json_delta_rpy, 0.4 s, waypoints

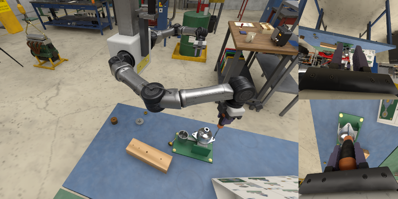R 664 -337 282, 0 0 -100, 48 -88 0, 29. L 433 311 257, 9 -57 -82, 99 17 -1, 26. Base. Camera 526 -836 787, -31 65 -69, 91 41 -2

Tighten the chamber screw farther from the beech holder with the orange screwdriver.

{"right": {"position": {"x": -2.0, "y": -0.6, "z": -0.4}, "rotation": {"roll": 0.0, "pitch": 0.0, "yaw": 56.2}, "grip": 0.00}, "left": {"position": {"x": 0.0, "y": -0.1, "z": -0.1}, "rotation": {"roll": -0.1, "pitch": 0.0, "yaw": 0.0}}}
